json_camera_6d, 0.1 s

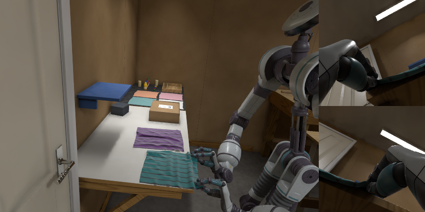R 201 281 1271, -97 -20 -12, 23 -93 -30, 0, tips 20 48 153, 29 62 154, 7 61 154. L 189 359 1040, -95 -28 11, -23 91 34, 0, tips 20 -48 153, 30 -63 155, 5 -61 153. Base. Camera 1509, 7 -95 -32
{"right": {"position": [0.201, 0.281, 1.271], "rotation": [0.056, 0.318, -0.946, 0.229, -0.927, -0.298], "gripper": 0.000, "thumb": [0.020, 0.048, 0.153], "index": [0.029, 0.062, 0.154], "middle": [0.007, 0.061, 0.154]}, "left": {"position": [0.189, 0.359, 1.040], "rotation": [0.198, -0.298, 0.934, -0.227, 0.913, 0.340], "gripper": 0.000, "thumb": [0.020, -0.048, 0.153], "index": [0.030, -0.063, 0.155], "middle": [0.005, -0.061, 0.153]}, "base": [0.000, 0.000, 0.000]}

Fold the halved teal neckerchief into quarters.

{"right": {"position": [0.198, 0.270, 1.268], "rotation": [0.056, 0.322, -0.945, 0.125, -0.941, -0.313], "gripper": 0.000, "thumb": [0.025, 0.080, 0.140], "index": [0.029, 0.040, 0.145], "middle": [0.007, 0.051, 0.149]}, "left": {"position": [0.185, 0.349, 1.036], "rotation": [0.189, -0.296, 0.936, -0.126, 0.938, 0.322], "gripper": 0.000, "thumb": [0.025, -0.080, 0.141], "index": [0.028, -0.040, 0.145], "middle": [0.006, -0.055, 0.149]}, "base": [0.000, 0.000, 0.000]}
